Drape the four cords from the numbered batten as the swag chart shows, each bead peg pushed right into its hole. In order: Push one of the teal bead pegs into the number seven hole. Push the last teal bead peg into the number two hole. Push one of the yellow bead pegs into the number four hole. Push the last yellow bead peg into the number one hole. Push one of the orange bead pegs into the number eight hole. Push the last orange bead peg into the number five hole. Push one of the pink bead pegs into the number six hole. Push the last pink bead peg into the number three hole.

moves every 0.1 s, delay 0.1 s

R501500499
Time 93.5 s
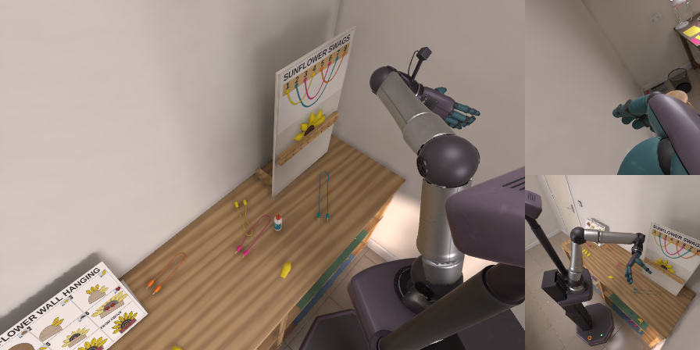C552 R636646428584535542543504410096t515488623i521606624m504606625r487607622l472604602e584614345

R501502499
R501508499e500508500
R502516499e500517500
R502526499e500525500
R502533499e499529501
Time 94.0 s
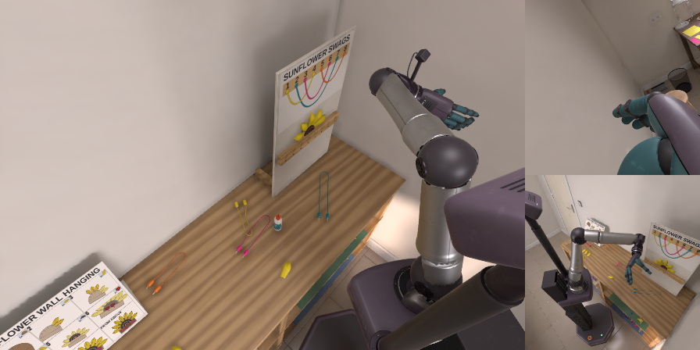C552 R636649428584535542543504410096t515488623i521606624m504606625r487607622l472604602e584618346

R501533498e499529501
R501531498e499529500
R501529498e500529500
R502528499e500529500
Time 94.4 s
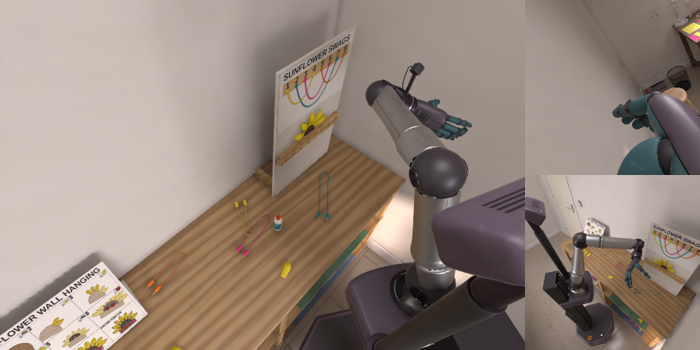C552 R636659428584535542543504410096t515488623i521606624m504606625r487607622l472604602e583627346

R502528499e500529500
R501528499e500529500
R501525499e500529500
R501518499e501524499
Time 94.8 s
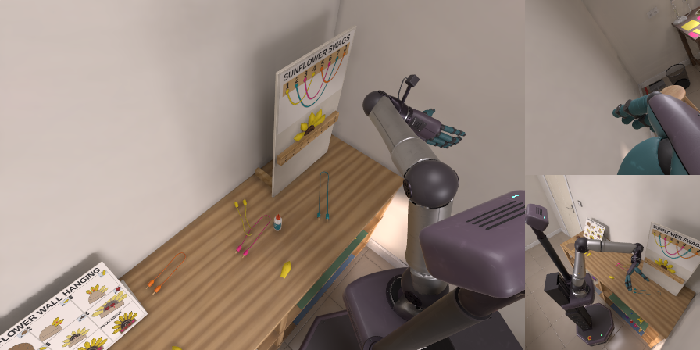C552 R636668428584535542543504410096t515488623i521606624m504606625r487607622l472604602e583636346

hold
hold
hold
hold
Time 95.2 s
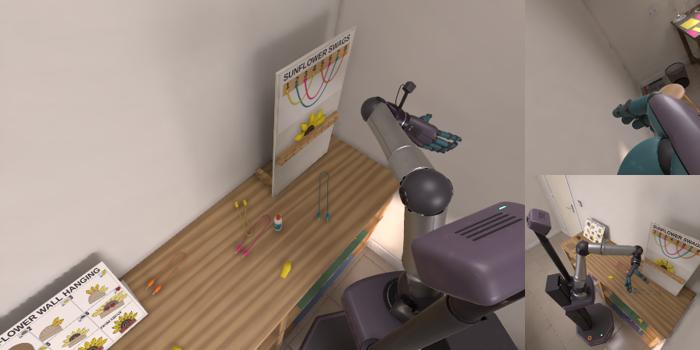C552 R636671428584535542543504410096t515488623i521606624m504606625r487607622l472604602e584640346

hold
Ri499500500m500493500r500499500
Ri497500500m500467494r500480501l501492504
Ri495500500m501445473r501448487l503463506
Ri495500500m502450457r502438457l507439486
Rm502473461r502459447l506447460
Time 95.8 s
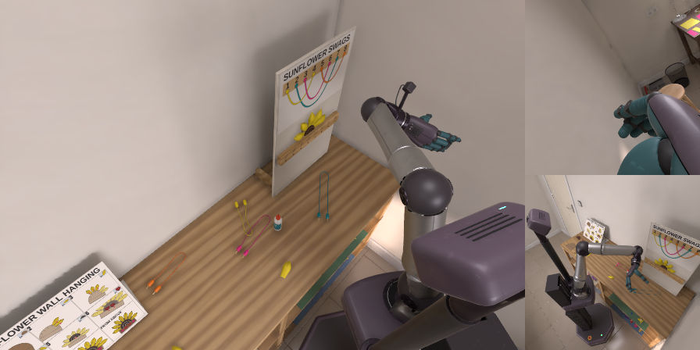C552 R636671428584535542543504410079t515488623i517605624m505559609r488566616l474578609e584640346

Rl504474456
Rm500498493r501499488l500497474
Rm500500495r500500498l500500492
Rm500500496r500500498l501500498
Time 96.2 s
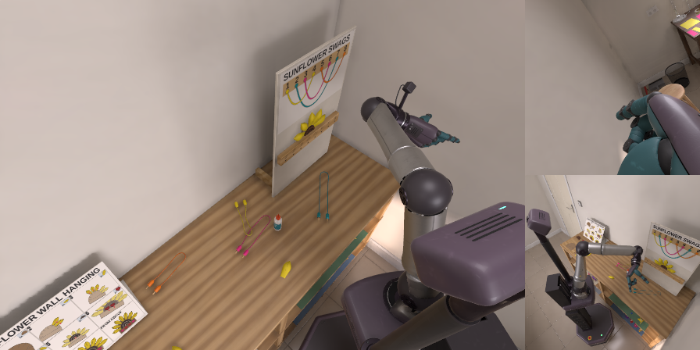C552 R636671428584535542543504410072t515488623i515605624m506543578r490540570l478539564e584640346

Rl501500498
Rr500500498 B504494500
Rr500500498l500500498 B511483500
Rl500500498 B520470500
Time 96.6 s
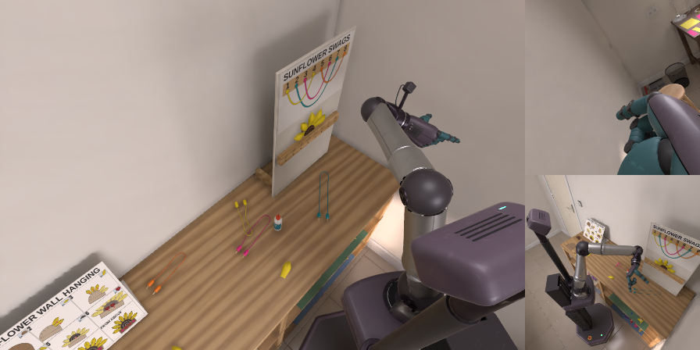C552 R636671429584534542543504410072t515488623i515605624m506543575r490540567l479539562e586640348

B527459500
B532452500
B533449500
B532451500
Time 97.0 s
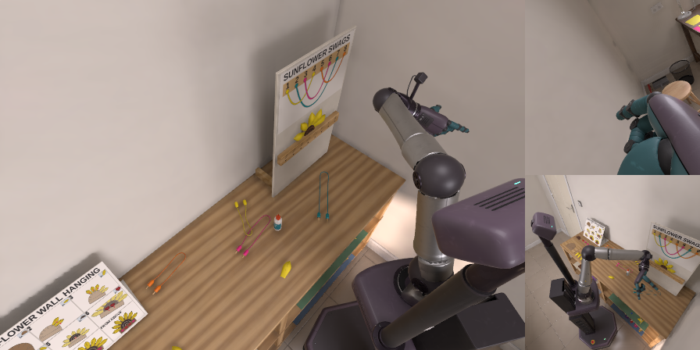C552 R652671444584535542543504410072t515488623i515605624m506543574r490540566l479539560e602640364

B529456500
B524465500
B516476500
B507489500
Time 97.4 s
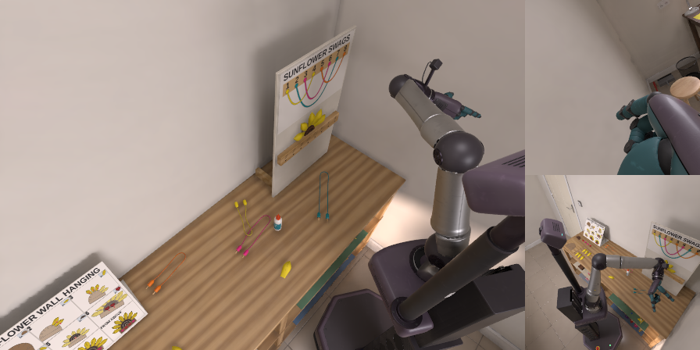C552 R667672460584535542543504410072t515488623i515605624m506543574r490540566l479539560e615640377

hold
hold
hold
hold
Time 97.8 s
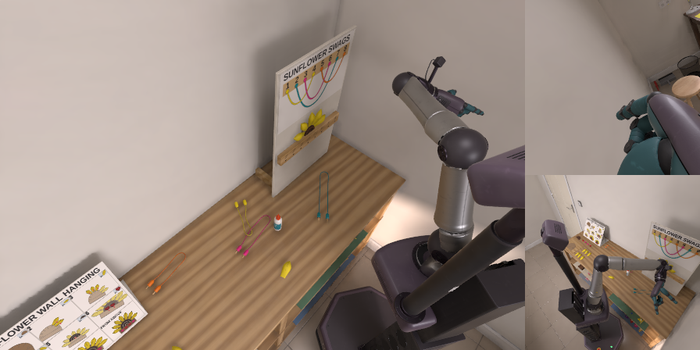C552 R667671459584534542543504410072t515488623i515605624m506543574r490540566l479539560e615640377

hold
hold
hold
R501499498
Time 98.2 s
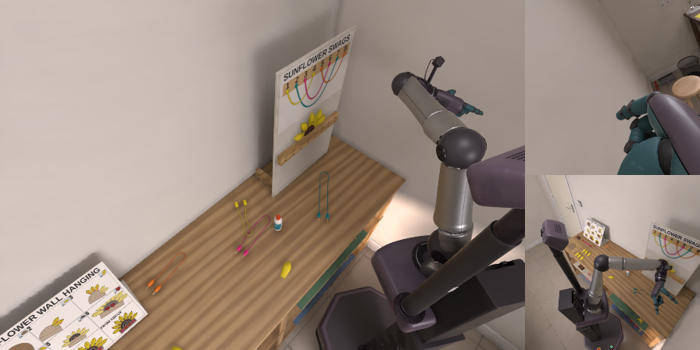C552 R667671460584535542543504410072t515488623i515605624m506543574r490540566l479539560e615640377

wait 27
R502500499
R503502501499498501500
R505506505496495502500
R507512509493490504500
R509518514489485505500
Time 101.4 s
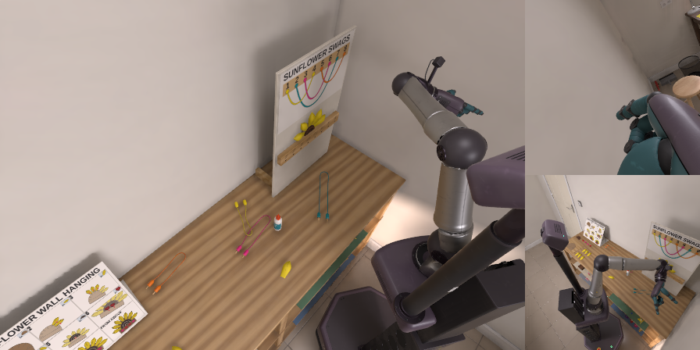C552 R668672461582536544546503411072t515488623i515605624m506543574r490540566l479539560e616639377

R509524518486480506500
R508530522483475507500
R505536525480470508500
R500541526477464508500e520493488
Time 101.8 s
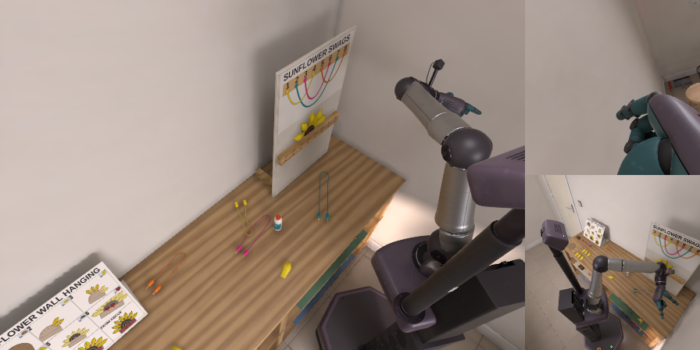C552 R670680467570549553563493423072t515488623i515605624m506543574r490540566l479539560e619638375

R493544526476459508500e522492486
R486547524475455506500e523492483
R478548522476452505500e522493482
R470548518478450504500e521494480
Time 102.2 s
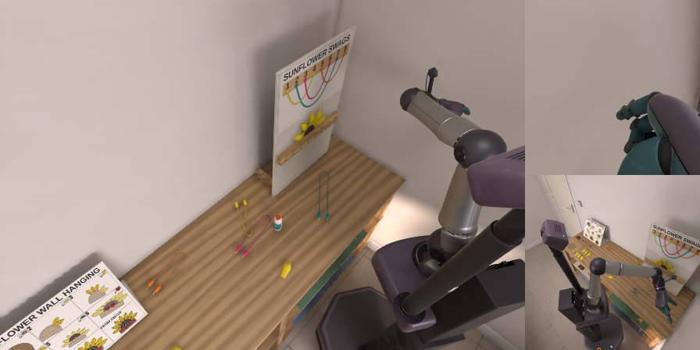C552 R667695476540568561590484459072t515488623i515605624m506543574r490540566l479539560e625636371

R463547512482449503500e520494479
R458544505486449503500e518495477
R454541498489450504500e517495477
R450538491493452505500e515496477
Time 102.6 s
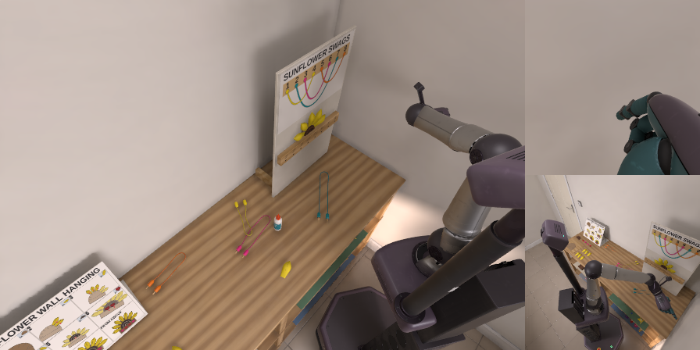C552 R654710481505581559598484514072t515488623i515605624m506543574r490540566l479539560e631634365

R448534484495454507500
R446530476498457508500
R446525470499459509500
R447522465500462509500
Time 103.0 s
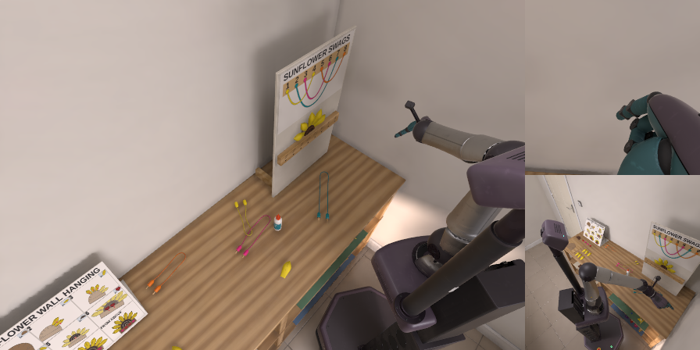C552 R637721476473583549580491559072t515488623i515605624m506543574r490540566l479539560e634633358

R449518461500464509500
R452515459501467509500
R456512458501470509500
R461510460501474509500
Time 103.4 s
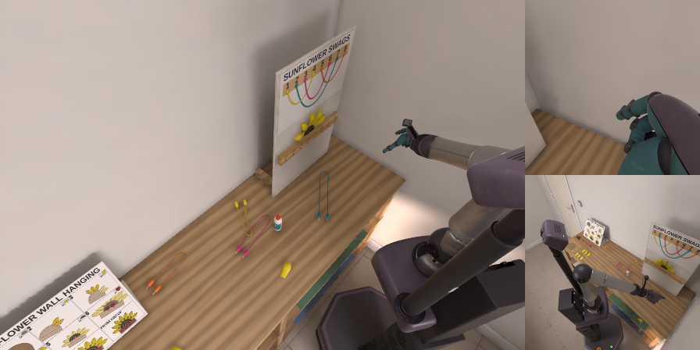C552 R620727464450580534553497585072t515488623i515605624m506543574r490540566l479539560e636633352

R467507463501478508500
R473505468501482507500
R480503474501486505500
R486502481500490504500
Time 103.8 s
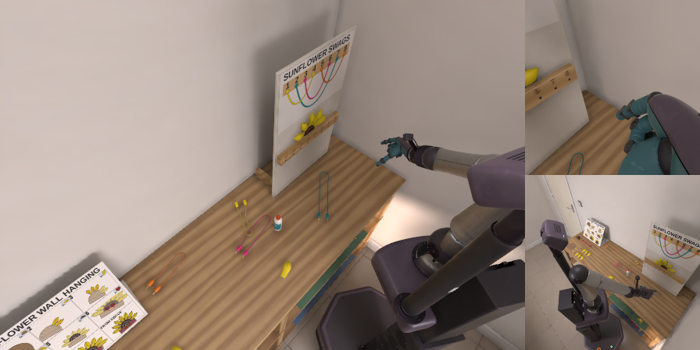C552 R609729452438575522532500595072t515488623i515605624m506543574r490540566l479539560e637633349

R492501488
R497501494500496502500
hold
R501500499500499500500
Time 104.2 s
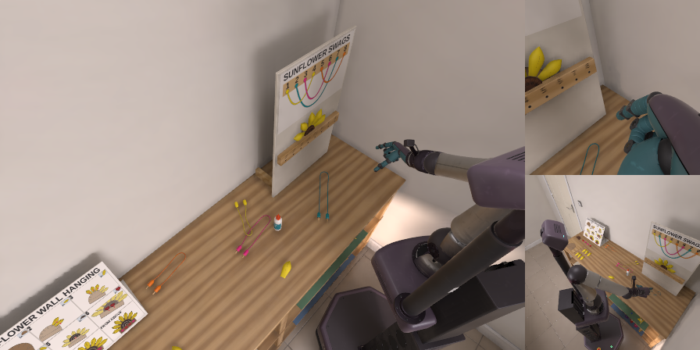C552 R606729448434573517526500597072t515488623i515605624m506543574r490540566l479539560e637633348

hold
hold
R500499500
hold
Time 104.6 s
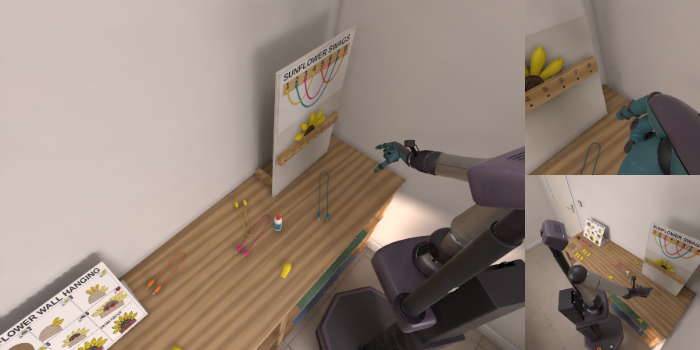C552 R606729448434573517525500597072t515488623i515605624m506543574r490540566l479539560e637633348

hold
hold
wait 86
R496513500500498500500t500506502i500488502
R490527500500494500500t500512502i500483502
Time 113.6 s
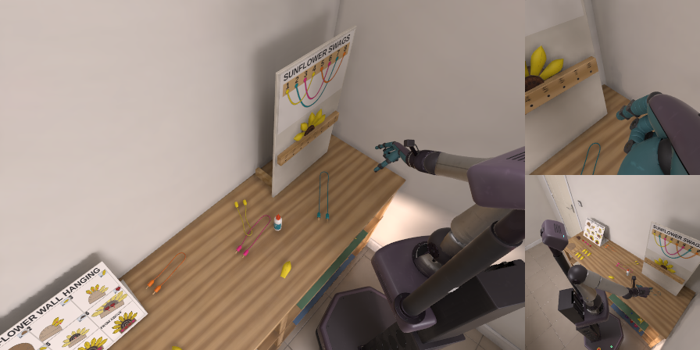C552 R606729449434573517525500597071t515488623i515605624m506543574r490540566l479539560e637633349

R482544502500484501500t500511501i500485501
R477555504501474501500t500511500i500489500
R475561506501464501500t500509499i500489500
R474564506501457501500t500510500i500489500
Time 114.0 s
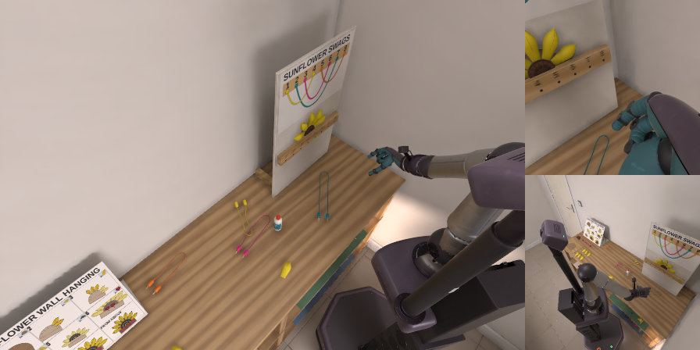C552 R600742449432573505508500600047t515502625i515585626m506543574r490540566l479539560e632636372

R473565506500452502500t500511500i500488500
R472566504499449502500t500511500i500489500
R471567504499448502500t500510500i500494500
R471567503499448502500t500509500i500496500
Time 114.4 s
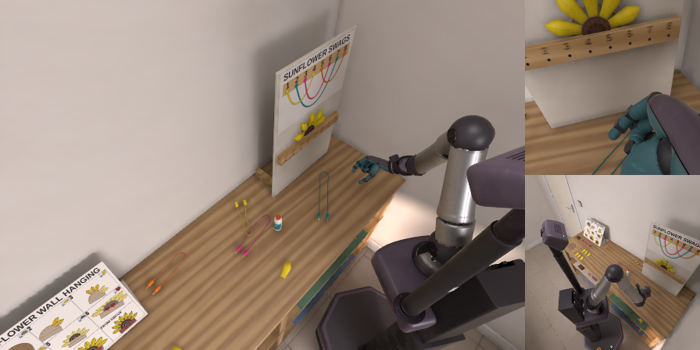C552 R592762450437573471458500591027t515516625i515571626m506543574r490540566l479539560e629652405

R470567502499449502500t500499500i500497500
R470567501499449501500t500508498i501487497m500500499r500501499l500501499e472581560
R470568500499451501500t500505500i500499500m500501500r500501500e466585550
R471570498499453500500m500500501
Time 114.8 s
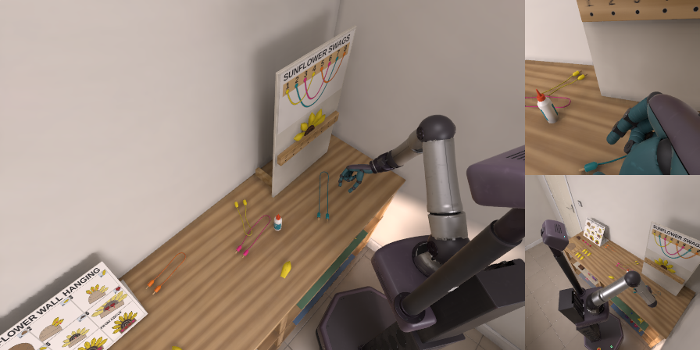C552 R583783450461571441417500555015t515523624i516563624m506543574r490540566l479539559e622676426

R475568496499463500500t500504500i500499500m500500501
R481564493500474500500t500501500i500502500l500499501
R488555491
R494545490501494500500i499504500
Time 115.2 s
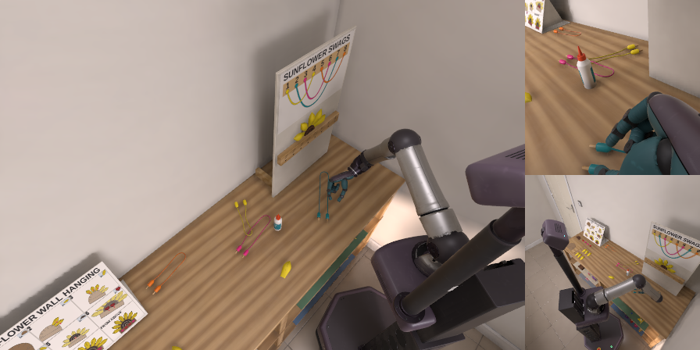C552 R576804448487570430402500519013t515527624i516566625m506544575r490541566l478539560e614699434

R498529492t500499500
hold
hold
R501501500
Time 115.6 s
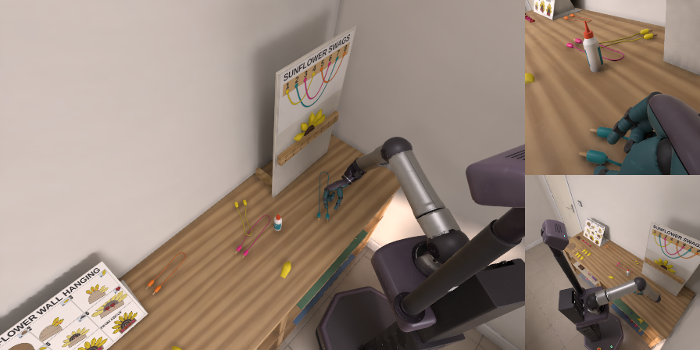C552 R575813446489570430401500515015t515526624i515568625m506544575r490541566l478539560e613705435

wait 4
R501499499
hold
hold
R495506489e493504499
R490514480499500500500e490507498
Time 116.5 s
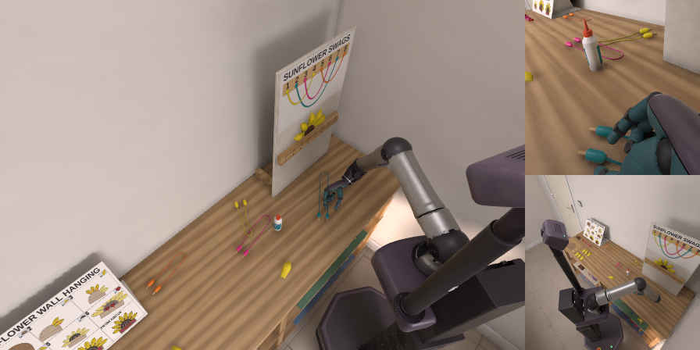C552 R575814446489571430401500516015t515525624i515568625m506544575r490541566l478539560e613705435

R489520478e490512499
R493521483e494516501
R497518491e496515501
R500514496
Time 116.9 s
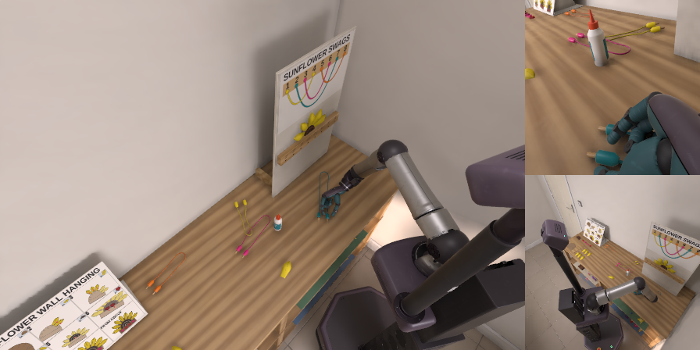C552 R572820441489570429401500516015t515525624i515568625m506544575r490541566l478539560e611709435

hold
hold
hold
Rt499500500
hold
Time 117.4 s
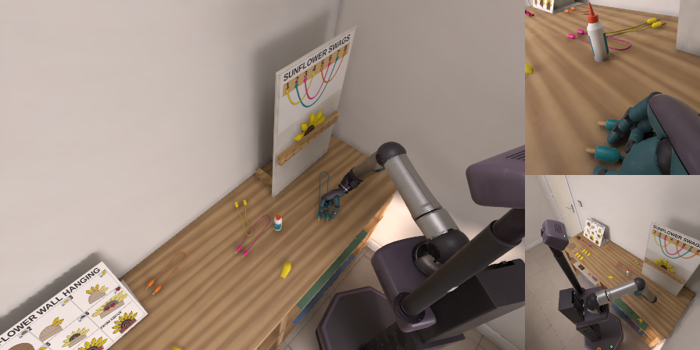C552 R572822440489570429401500516015t516526624i515568625m506544575r490541566l478539560e610710435

hold
Rt499504500i500497500
R501501499
Rt499505500i500496500
R500501499t499505500i500496500
Ri500496500
Rt499504500i500495500
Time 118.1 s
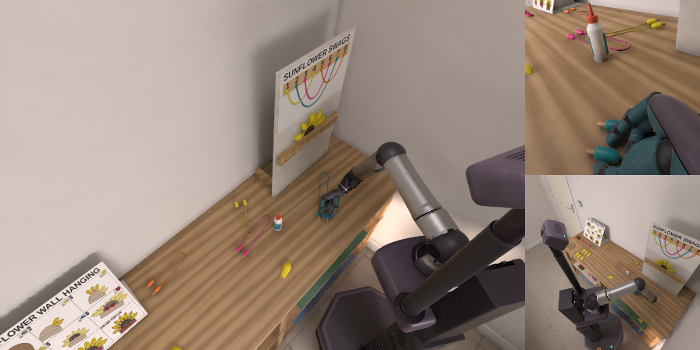C552 R572822440489570429401500516008t516531625i516565626m506543575r490541566l478539560e610711435

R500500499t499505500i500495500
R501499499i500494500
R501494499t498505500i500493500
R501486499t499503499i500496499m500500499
